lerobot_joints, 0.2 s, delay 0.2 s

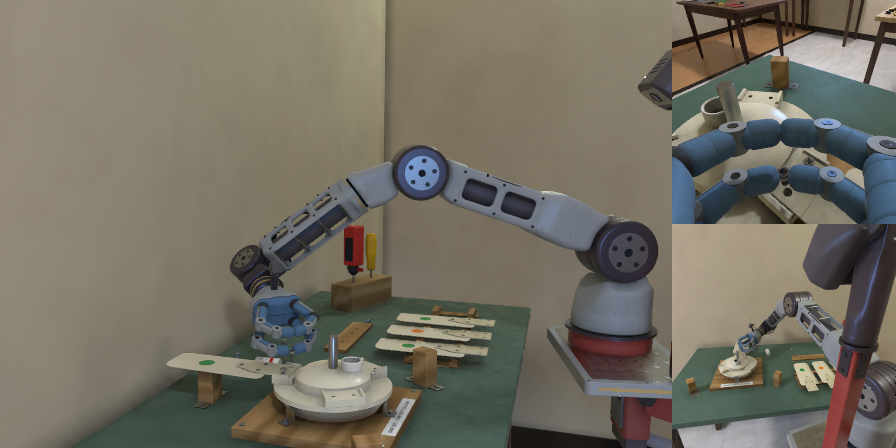R joints -8 64 63 62 94 -41, 898 302 916, -46 82 -34, 88 48 -2, 0, tips 18 -8 130, 18 5 130, -18 10 131, -18 -11 130. Torso joints 365. Base. Camera 702 1385 1264, 11 -99 -13, -99 -11 0
{"j1.pos": -7.6, "j2.pos": 63.8, "j3.pos": 63.5, "j4.pos": 61.5, "j5.pos": 93.9, "j6.pos": -41.1, "grip.pos": 0, "thumb_x.pos": 18.4, "thumb_y.pos": -8.2, "thumb_z.pos": 130.0, "index_x.pos": 18.4, "index_y.pos": 4.8, "index_z.pos": 129.9, "middle_x.pos": -18.4, "middle_y.pos": 10.1, "middle_z.pos": 130.6, "ring_x.pos": -18.4, "ring_y.pos": -11.3, "ring_z.pos": 130.4, "t1.pos": 365.2, "forward.pos": 0.0, "left.pos": 0.0, "turn_left.pos": 0.0}

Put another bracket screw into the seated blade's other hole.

{"j1.pos": -7.3, "j2.pos": 67.6, "j3.pos": 60.5, "j4.pos": 63.4, "j5.pos": 96.6, "j6.pos": -39.7, "grip.pos": 0, "thumb_x.pos": 18.4, "thumb_y.pos": -6.6, "thumb_z.pos": 129.4, "index_x.pos": 18.4, "index_y.pos": 2.5, "index_z.pos": 128.4, "middle_x.pos": -18.4, "middle_y.pos": 7.0, "middle_z.pos": 129.1, "ring_x.pos": -18.4, "ring_y.pos": -8.3, "ring_z.pos": 129.1, "t1.pos": 365.2, "forward.pos": 0.1, "left.pos": 0.0, "turn_left.pos": 0.0}
